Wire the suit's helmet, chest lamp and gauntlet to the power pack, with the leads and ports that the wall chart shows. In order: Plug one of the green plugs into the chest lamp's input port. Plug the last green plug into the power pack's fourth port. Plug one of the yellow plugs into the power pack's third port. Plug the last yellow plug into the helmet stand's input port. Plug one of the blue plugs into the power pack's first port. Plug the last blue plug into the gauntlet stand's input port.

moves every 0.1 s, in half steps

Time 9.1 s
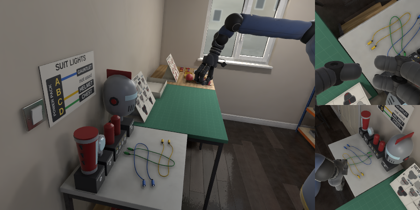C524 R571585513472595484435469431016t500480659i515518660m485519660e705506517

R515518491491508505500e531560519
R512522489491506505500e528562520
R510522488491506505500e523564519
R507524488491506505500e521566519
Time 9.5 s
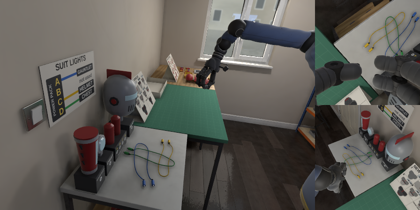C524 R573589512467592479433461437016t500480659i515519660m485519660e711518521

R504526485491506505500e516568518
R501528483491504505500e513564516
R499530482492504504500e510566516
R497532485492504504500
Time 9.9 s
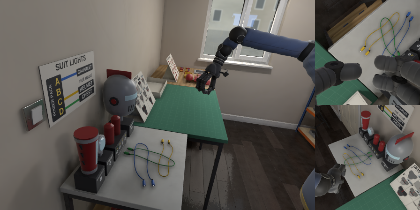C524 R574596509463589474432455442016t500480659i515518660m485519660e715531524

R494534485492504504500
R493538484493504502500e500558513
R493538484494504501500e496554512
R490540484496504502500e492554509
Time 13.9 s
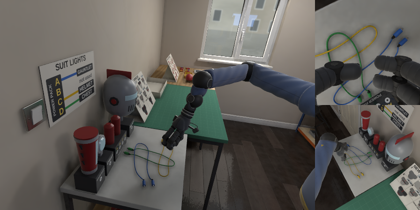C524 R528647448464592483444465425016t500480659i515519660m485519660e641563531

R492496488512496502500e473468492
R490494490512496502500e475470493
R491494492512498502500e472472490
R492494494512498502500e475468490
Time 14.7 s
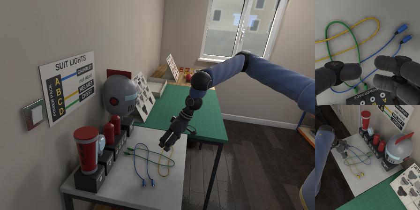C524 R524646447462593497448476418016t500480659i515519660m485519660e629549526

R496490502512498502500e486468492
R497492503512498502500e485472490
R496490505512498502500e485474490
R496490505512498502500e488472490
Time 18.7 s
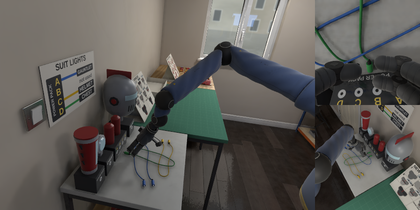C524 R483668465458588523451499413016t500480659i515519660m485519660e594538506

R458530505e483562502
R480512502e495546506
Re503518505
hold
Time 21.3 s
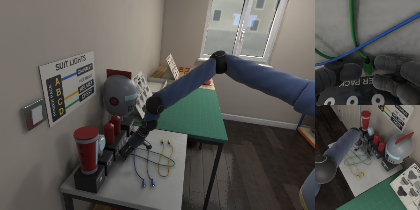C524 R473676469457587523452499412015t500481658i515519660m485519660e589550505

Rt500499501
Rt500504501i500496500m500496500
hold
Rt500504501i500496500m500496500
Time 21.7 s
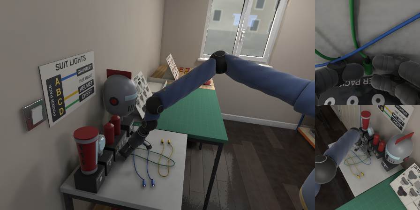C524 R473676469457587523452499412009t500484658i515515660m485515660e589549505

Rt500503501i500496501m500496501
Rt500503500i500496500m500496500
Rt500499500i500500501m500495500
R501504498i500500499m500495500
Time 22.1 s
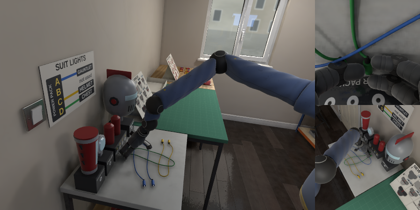C524 R473676469457587523452499412005t500484659i515514660m485511660e589549505

Rm500495500
Rm500495500
Rm500495500
Rt500503499i500498499m500498499
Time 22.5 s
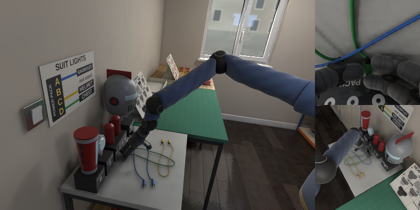C524 R473676469457587523452499412003t500484658i515514660m485505660e589550505

Rt500511495i500492496m500493495
R501498498t500517490i500486493m500489492e500498500
R501490498t500519488i500483491m500488492e502496501
R503480497
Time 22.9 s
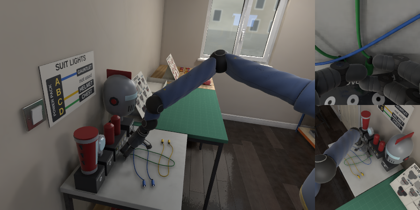C524 R473675469457588522452499412000t500489656i515517662m485499656e589548505

R505472497t500516490m500493496
R507464495t500512494i500482490m500495498
R507464495t500508496i500485492m500498500
R505474497t500506497i500487493m500499500
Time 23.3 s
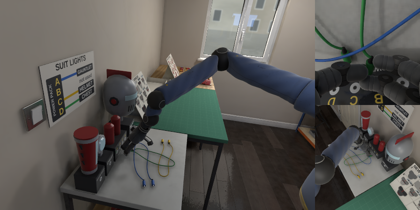C524 R474669469457587522452498412000t500489657i515517663m485499657e591546506

R504488498
R503496497t500507496
hold
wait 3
R503496497
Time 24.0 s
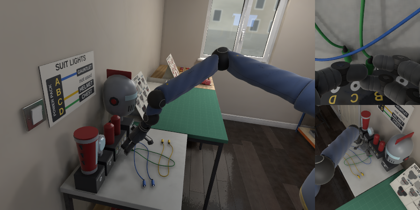C524 R475668469457588522452498412000t500489658i515516663m485500657e592545506

hold
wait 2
R504486485499496502500
R505472471499492502500e506488502
R507458449499486504500e509480502
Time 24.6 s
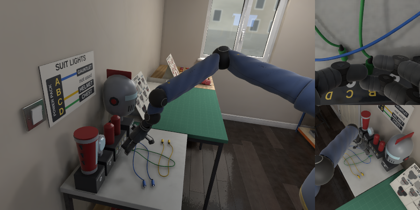C524 R475665465455587520455497410000t500489658i515516663m485500657e593544507

R505450430498480506500e509482502
R496456415498476506500e503490500
R486460409497474507500t500509495i500486493m500497499e492494494
R475466413497474507500t500508495e486496489
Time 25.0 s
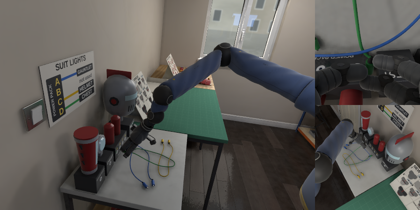C524 R473656447448585510472494404000t500489658i515516663m485500657e593540506

R469466421495476506500e483496486
R472470439496482505500t500510494i500485492m500496498
R480476461497488503500t500512492i500483490m500494497
R491488480499492502500t500512493m500495497
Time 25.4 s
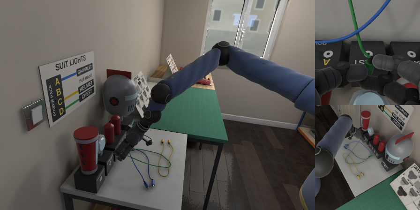C524 R468651436445584502483492402000t500489658i515516663m485499657e589538503

Rt500508495i500486492m500498499
Rt500508496i500487493
R503496497499500502500
hold
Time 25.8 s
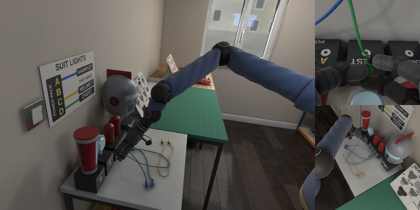C524 R468651436445583501484491402000t500489658i515516663m485499657e589538503

hold
hold
R500512497500502497500
R498528499499502494500
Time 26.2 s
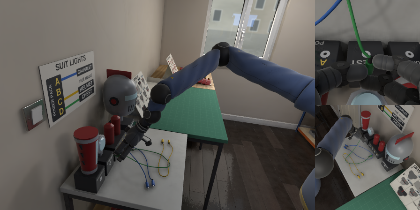C524 R467653436446584501484491402000t500489658i515516663m485499657e589539503

R496544499501502493500
R494550501501502493500e476526486
R494546498499502492500e476526486
R493532499499502494500e482518488
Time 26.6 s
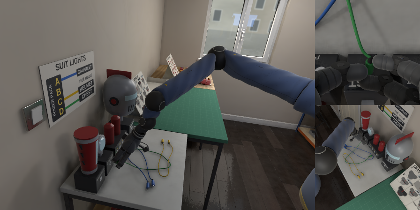C524 R466663436451587502482492402000t500489658i515516663m485499657e584543500

R493518499
R496510499
R498502499
hold
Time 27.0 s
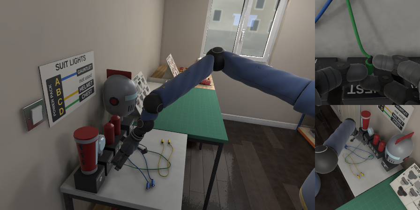C524 R465666436451587502481492402000t500489658i515516663m485499657e583545499

hold
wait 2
R498496499498500499500
R496496499
R493496499
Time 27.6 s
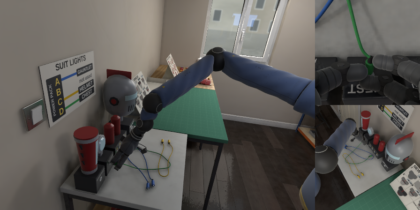C524 R464666437452588501481491402000t500489658i515516663m485499657e582545499

R491496498
R490496500
R490496500500500503500
R492496501503500515500t500510493i500485492m500496498
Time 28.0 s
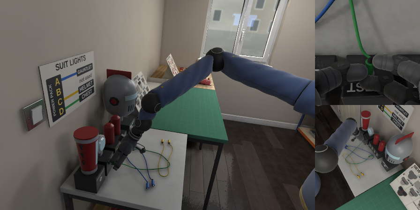C524 R463666437452587501482491402000t500489658i515516663m485499657e582545498

R493496499506500528500t500512492i500483491m500494497
R492496501506500533500t500514491i500482490m500493496
R489496501506500531500t500516490i500480489m500492495e522528523
R488496503504500521500t500517488i500479487m500491494e514518514
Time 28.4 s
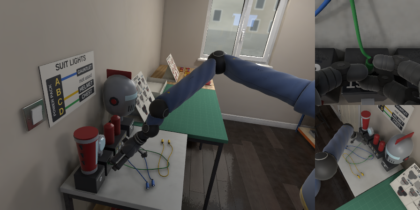C524 R461665437436576504484492402000t500489658i515517663m485498657e586550503

R486494502502500514500t500518488i500478487
Rm500491494
hold
hold
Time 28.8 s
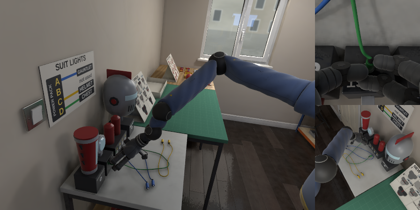C524 R461665437432573504485492402000t500489658i515517663m485498657e588551504

R494496501500502503500t500509494i500488494m500495497
R501496498t500500501i500499500m500499500
Rt500498500i500501500m500501500
R501496498t500497500i500503500m500503500
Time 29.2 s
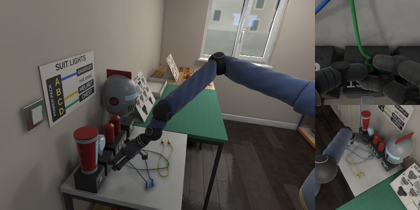C524 R461665437431572505484491402000t500487658i515517662m485499657e588551504

Rt500496499i500505500m500504499
R503494497t500493500i500508500m500513501
R505488497i500506498m500515502
R509478495i500500498m500514503
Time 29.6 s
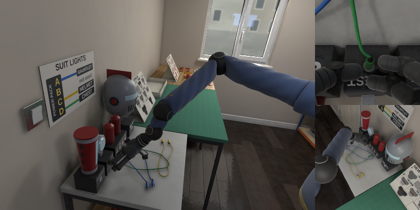C524 R462664437431572505484491402015t500481658i515524661m485512658e589551505

R519462495i500495498
R526454493e518472509
R521468493m500502501e509482505
hold
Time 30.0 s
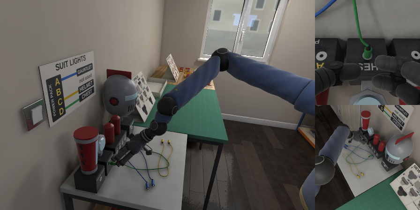C524 R466658436431572505484491402016t500480658i515519660m485518660e592546506

hold
hold
R507496516500502497500
R517498539499506494500
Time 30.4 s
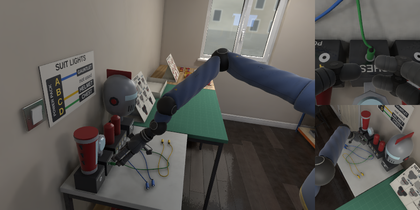C524 R466658439432573506483492402016t500480658i515519660m485518660e592547507

R527500568499512492500e537496524
R535502590499514489500e546494529
R537502601497516488500e549498532
R537508604497518488500e546500529
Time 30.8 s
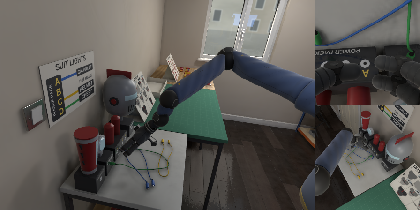C524 R474659458438578511472491404016t500480658i515519660m485518660e601545513

R535520597498518486500e534508522
R532534588500516487500e523516516
R526536567499514489500e518516512
R518528545499510492500e508514506
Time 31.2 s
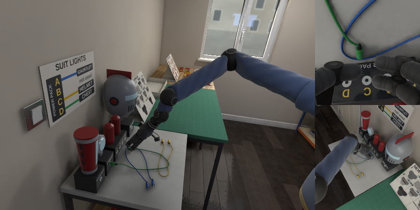C524 R480667475447583515461492408016t500480658i515519660m485518660e608547517

R509512520e503508503
hold
R501496498
hold
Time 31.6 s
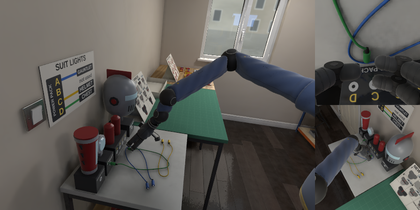C524 R480668477448584516460493409016t500480658i515519660m485518660e608548517

hold
hold
R494506501495500509500
R488516506490498515500
R491522508488496518500
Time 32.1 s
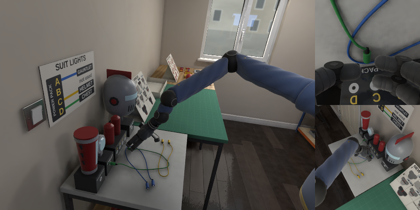C524 R479670478444582514461488409016t500480658i515519660m485518660e611551519

R493520505488496518500
R499520502490498512500
R500518497
R501514496
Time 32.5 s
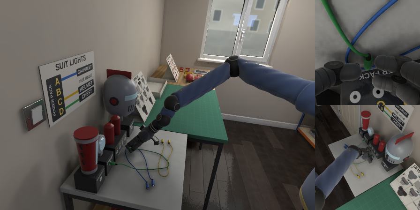C524 R478675479437578508463480409016t500480658i515519660m485518660e616557522

R501510496
hold
hold
R501500498t500504501i500496501m500496500
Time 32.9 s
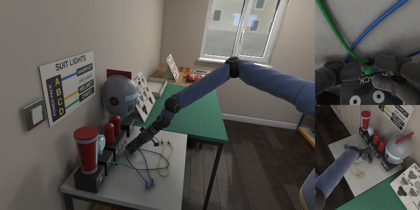C524 R478676479437577508464479409016t500480658i515519660m485518660e617558522

Ri500495500m500495500
Rt500504500m500495500
Rt500504500i500495500m500495500
Rt500504500i500495500m500495500
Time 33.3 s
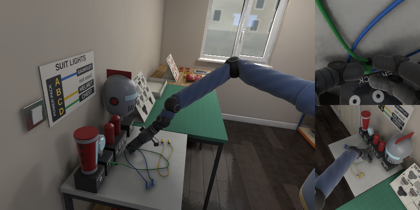C524 R478676479437577507464479409007t500485659i515516660m485513660e616558522

R503502500t500504500i500495500m500495500
Rt500499500i500499500m500495500
Rm500495500
Rm500495500
